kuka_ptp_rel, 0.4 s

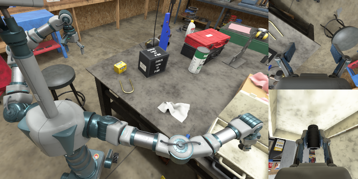R joints 62 111 -50 47 -101 79 -153, 106 -947 1058, 2 -46 -89, 100 6 -1, 30. L joints 130 23 -84 75 -62 115 -120, 478 105 1222, 0 0 -100, 0 100 0, 96. Torso joints 282. Base. Camera -266 -382 1728, 69 6 -72, 15 -99 6

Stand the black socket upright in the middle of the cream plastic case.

R: PTP_REL {A1 4.16, A2 0.51, A3 -9.72, A4 2.54, A5 2.60, A6 -4.77, A7 2.12}
R: GRIP(0.0)
